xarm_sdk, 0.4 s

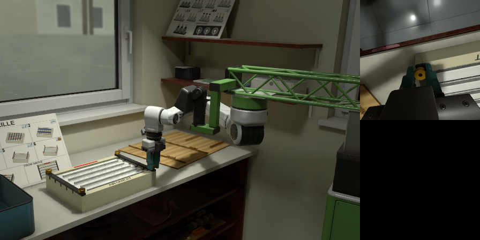R 695 129 94, 0 2 -100, 22 97 2, 24. Base. Camera -187 1331 678, 51 -82 -25, -84 -54 3
arm.set_servo_cartesian([694.7, 129.0, 94.0, 178.8, 0.0, 167.0])
arm.set_gripper_position(219)
base.move(0.0, 0.0, 0.0)

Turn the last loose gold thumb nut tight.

arm.set_servo_cartesian([695.2, 129.3, 93.6, 179.3, -1.2, 114.3])
arm.set_gripper_position(178)
base.move(-0.1, 0.0, 0.0)
